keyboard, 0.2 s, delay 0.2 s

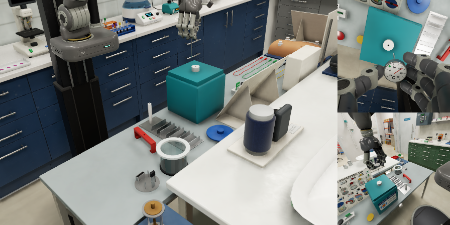R 89 441 1451, -1 100 -1, -52 -2 -85, 39, tips 0 -29 176, 30 25 178, 0 33 179, -30 25 177. Camera 868, -2 52 86, 100 4 0

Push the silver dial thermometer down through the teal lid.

> d5 f8 w2 x15
